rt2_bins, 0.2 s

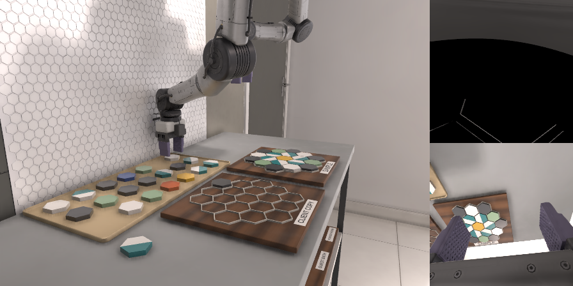R 230 -230 266, 0 0 -100, 0 -100 0, 94. L 370 34 37, 0 0 -100, -10 -100 0, 57. Base. Camera -243 872 309, 46 -86 -23, -88 -47 0

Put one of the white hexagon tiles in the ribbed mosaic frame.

0 128 128 128 128 128 128 0 128 128 122 128 128 128 101 128 128 128
